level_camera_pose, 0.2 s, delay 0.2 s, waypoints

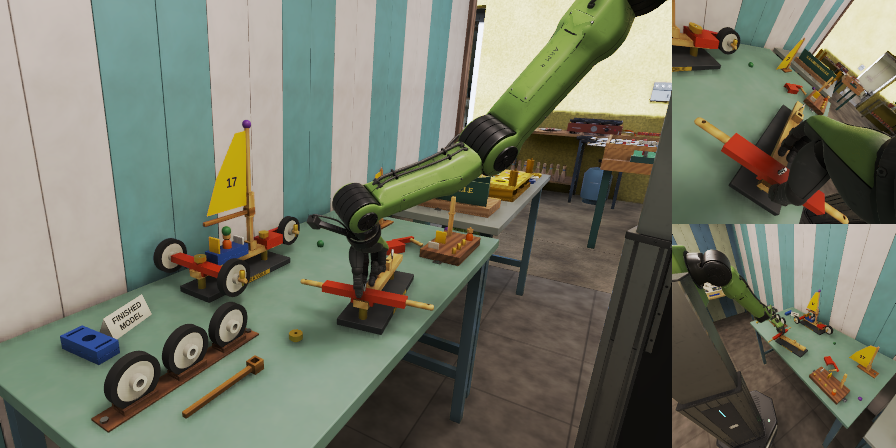R 70 398 833, 2 100 0, 36 -1 93, 42, tips 15 18 125, 24 76 125, 6 75 125, -10 40 66. Base. Camera 493, 1 31 95, 100 -3 0
R517600458502600500536499593042t500500500i500500500m500500500r500500500 B500500500

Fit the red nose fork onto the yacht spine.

R509593455503600491502509600042
